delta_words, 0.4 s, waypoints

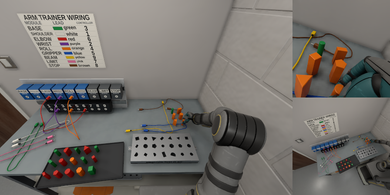R 253 620 505, -39 91 12, 30 0 95, 5, tips 13 26 105, 13 50 105, 6 37 56. Base. Camera 667, 0 63 77, 100 0 0

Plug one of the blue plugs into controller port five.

R up 11 close 5t501508498i501492498m500500500 B500500500
